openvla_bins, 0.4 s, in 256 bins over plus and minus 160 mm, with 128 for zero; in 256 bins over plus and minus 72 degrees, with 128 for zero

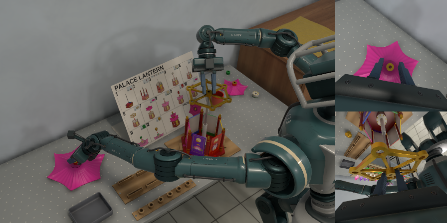R 153 -77 1360, 6 100 0, 100 -6 7, 25. L -364 175 1431, -62 35 70, 41 -61 68, 41. Base. Camera 1175, 2 -73 -68

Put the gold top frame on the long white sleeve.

128 140 139 128 128 128 0 128 128 128 128 128 128 94 128 128 128
